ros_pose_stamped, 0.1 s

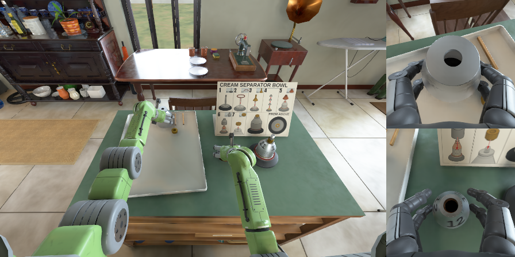R 600 -165 36, 71 3 -71, 4 -100 0, 68, tips 19 -44 147, 18 40 147, -18 46 147, -18 -46 146. L 829 174 43, 62 -18 -77, -29 -96 0, 90, tips 19 55 147, 18 -51 147, -18 -51 147, -18 53 147. Base. Camera 115 0 691, 70 0 -72, 0 -100 0
right_pose: {position: {x: 0.5996, y: -0.1653, z: 0.0361}, orientation: {x: -0.924, y: -0.020, z: -0.382, w: 0.006}}
right_gripper: {position: 0.0682}
right_thumb: {thumb_x: 0.0186, thumb_y: -0.0441, thumb_z: 0.1469}
right_index: {index_x: 0.0184, index_y: 0.0401, index_z: 0.1466}
right_middle: {middle_x: -0.0184, middle_y: 0.0464, middle_z: 0.1470}
right_ring: {ring_x: -0.0184, ring_y: -0.0458, ring_z: 0.1465}
left_pose: {position: {x: 0.8290, y: 0.1745, z: 0.0433}, orientation: {x: 0.930, y: -0.136, z: 0.339, w: 0.049}}
left_gripper: {position: 0.0901}
left_thumb: {thumb_x: 0.0185, thumb_y: 0.0547, thumb_z: 0.1474}
left_index: {index_x: 0.0184, index_y: -0.0514, index_z: 0.1470}
left_middle: {middle_x: -0.0184, middle_y: -0.0515, middle_z: 0.1468}
left_ring: {ring_x: -0.0184, ring_y: 0.0532, ring_z: 0.1465}
base: {forward: 0.0000, left: 0.0000, turn_left: 0.000}

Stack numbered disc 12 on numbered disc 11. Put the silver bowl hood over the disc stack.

right_pose: {position: {x: 0.5996, y: -0.1655, z: 0.0361}, orientation: {x: -0.924, y: -0.020, z: -0.382, w: 0.006}}
right_gripper: {position: 0.0652}
right_thumb: {thumb_x: 0.0186, thumb_y: -0.0439, thumb_z: 0.1469}
right_index: {index_x: 0.0184, index_y: 0.0379, index_z: 0.1466}
right_middle: {middle_x: -0.0184, middle_y: 0.0420, middle_z: 0.1470}
right_ring: {ring_x: -0.0184, ring_y: -0.0404, ring_z: 0.1465}
left_pose: {position: {x: 0.8286, y: 0.1736, z: 0.0440}, orientation: {x: 0.930, y: -0.136, z: 0.339, w: 0.049}}
left_gripper: {position: 0.0751}
left_thumb: {thumb_x: 0.0184, thumb_y: 0.0407, thumb_z: 0.1476}
left_index: {index_x: 0.0184, index_y: -0.0257, index_z: 0.1446}
left_middle: {middle_x: -0.0184, middle_y: -0.0264, middle_z: 0.1448}
left_ring: {ring_x: -0.0184, ring_y: 0.0248, ring_z: 0.1446}
